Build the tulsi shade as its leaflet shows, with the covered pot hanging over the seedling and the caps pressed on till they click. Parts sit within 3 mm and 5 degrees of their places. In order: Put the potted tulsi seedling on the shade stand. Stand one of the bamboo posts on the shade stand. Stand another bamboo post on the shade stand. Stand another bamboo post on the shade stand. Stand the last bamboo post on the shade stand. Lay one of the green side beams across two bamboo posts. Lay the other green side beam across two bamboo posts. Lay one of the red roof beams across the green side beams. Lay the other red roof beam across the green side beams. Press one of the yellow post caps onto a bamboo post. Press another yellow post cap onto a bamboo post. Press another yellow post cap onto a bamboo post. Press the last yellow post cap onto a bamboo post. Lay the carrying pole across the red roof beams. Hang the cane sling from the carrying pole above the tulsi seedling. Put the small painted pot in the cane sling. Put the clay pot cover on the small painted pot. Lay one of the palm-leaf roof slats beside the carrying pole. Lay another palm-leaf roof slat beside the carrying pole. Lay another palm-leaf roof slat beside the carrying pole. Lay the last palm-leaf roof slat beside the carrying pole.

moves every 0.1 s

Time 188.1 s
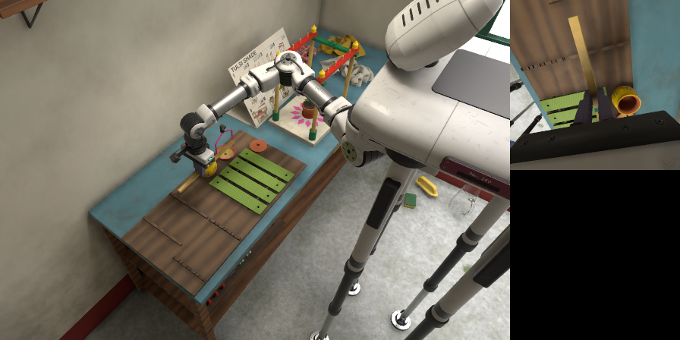C550 R452759467497600502420497560011e528682509

R543465539
R542465539
R542464539501500500500
R542464539
R542464539
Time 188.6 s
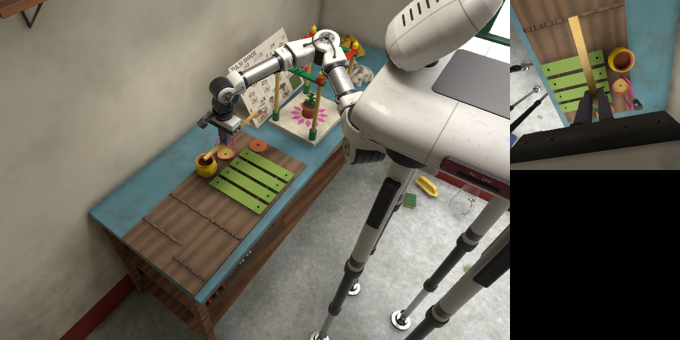C550 R474740487497600503420496559011e557669519

R542464539
R542464539500500500500
R542465539
R542465539
R542465540501500500500e548507497
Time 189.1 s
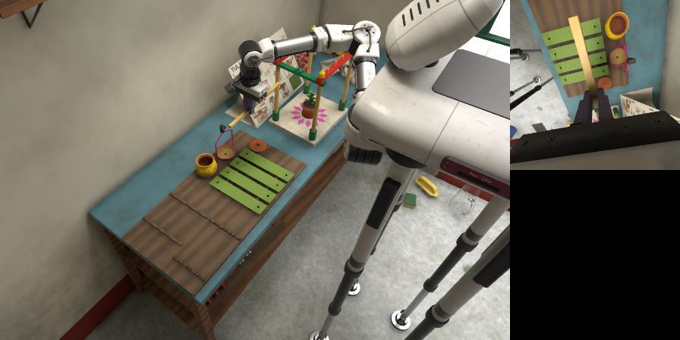C550 R494723506496600503420496559011e586662519

R542466541e545513497
R542470543501501501500e544509493
R543474545501501502500
R544481547502501502500
R544487549503501503500e539501484
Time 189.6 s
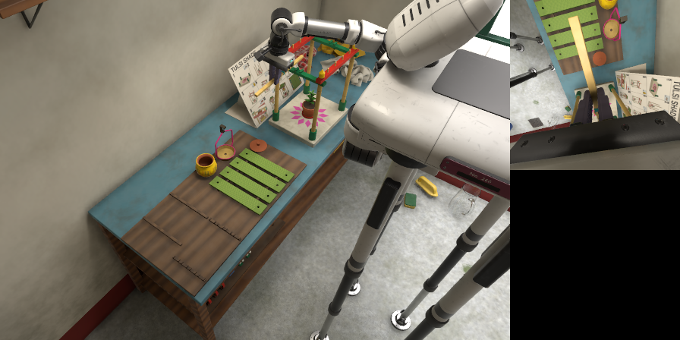C550 R519708531493600505421492560011e609667515

R543494550504501504500e537502483
R543497551505501505500
R543500551505501505500
R543501552504502505500
R542502551504502505500
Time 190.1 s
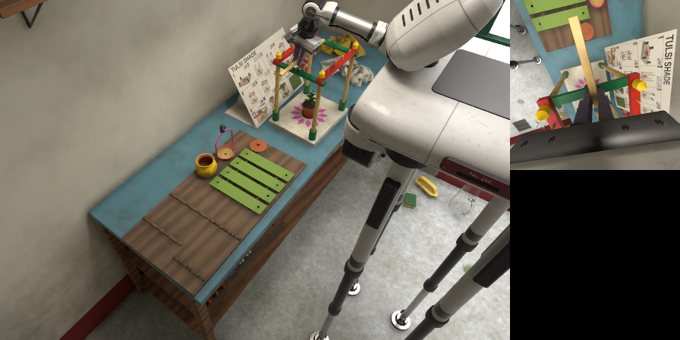C550 R542707558484598512423480561011e627672508

R540502549505501504500
R534505541504501504500
R526509532503501503500
R515513520502501502500
R507515509
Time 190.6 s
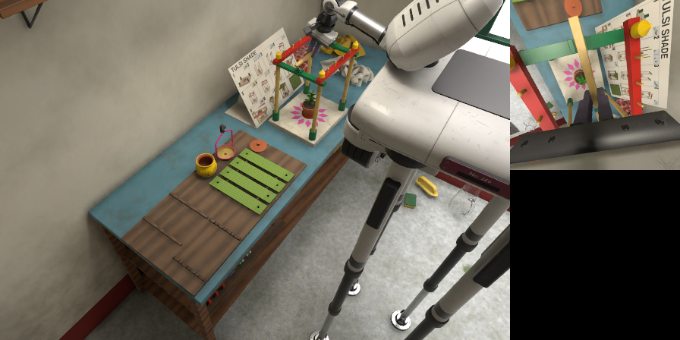C550 R555711574479596517425473561011e632679505

R502511502
R500505500
R500502500
hold
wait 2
R499501500
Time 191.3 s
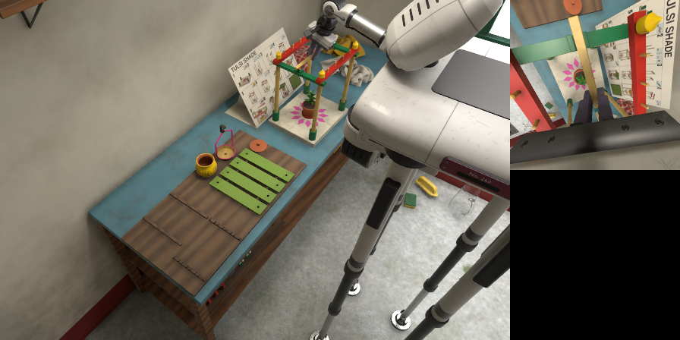C550 R556714575479596517426473561011e633681505

R499502500
R500504500
R500504499
R500504499
R500504500
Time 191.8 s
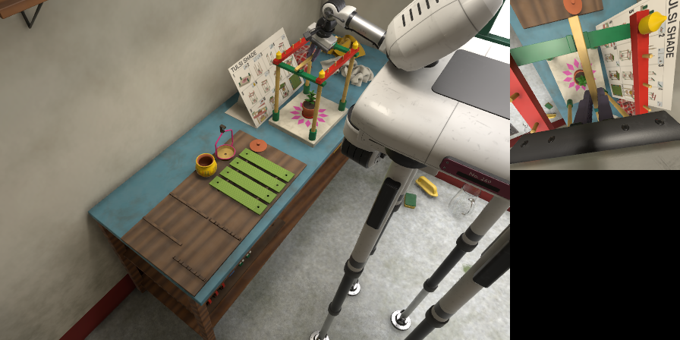C550 R556716575479596517426473561011e633681505

R501504500499500498500
R501502499498500496500
R501501499496500494500
R500501499494500493500
R500501500493500492500
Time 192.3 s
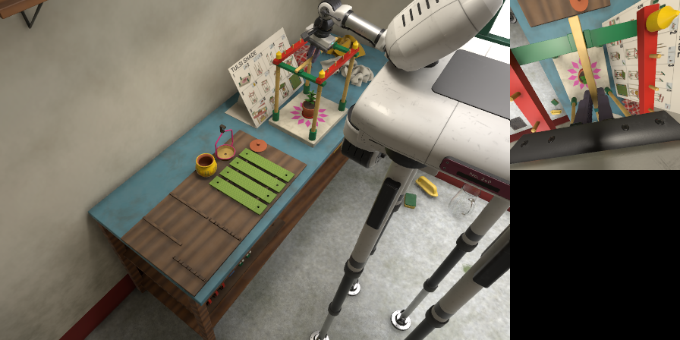C550 R556717575485598513424480562011e630679507

R500501500494500492500
R500501500494500492500
R501501500494500492500
R500502500495500493500
R500503500
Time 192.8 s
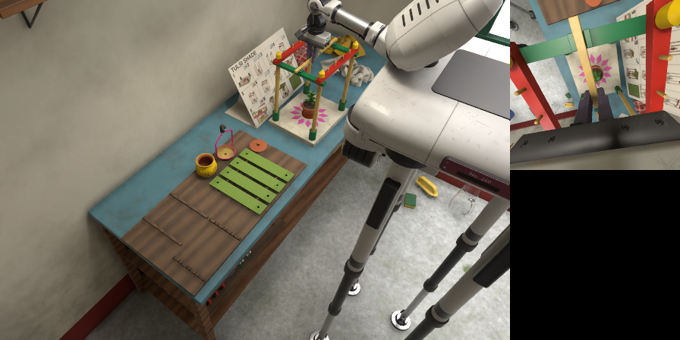C550 R556718574500600501423500563011e621675512

R500503500499500499500
R500503500
R499503500
hold
R500501500
